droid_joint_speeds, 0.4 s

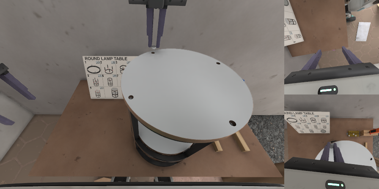R joints 123 13 -94 77 105 -95 73, 514 -41 1080, 27 -4 -96, -15 -99 0, 15. L joints 85 86 -68 116 97 -106 -62, 348 420 931, 0 0 -100, -100 4 0, 90. Torso joints 279. Base. Head 0 50. Camera 147 0 1243, 64 0 -77, 0 -100 0

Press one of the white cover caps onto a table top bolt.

[-0.03, 0.02, -0.01, 0.10, -0.03, 0.04, 0.07, 1.00, 0.00, 0.00, 0.00, 0.00, 0.00, 0.00, 0.00, 0.30, 0.000, 0.000, 0.000, 0.000, 0.00, 0.00]
